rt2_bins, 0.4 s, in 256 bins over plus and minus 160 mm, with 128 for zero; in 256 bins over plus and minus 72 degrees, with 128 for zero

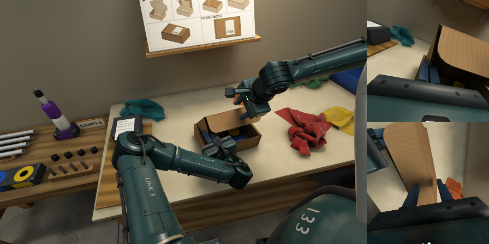R 500 -51 194, 49 3 -87, 87 6 49, 45. L 499 73 105, 98 16 -15, 17 -98 8, 2. Base. Camera 83 212 600, 71 -9 -70, -20 -98 -7

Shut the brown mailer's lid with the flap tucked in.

0 128 128 128 128 128 128 151 128 128 128 128 128 128 222 128 128 128
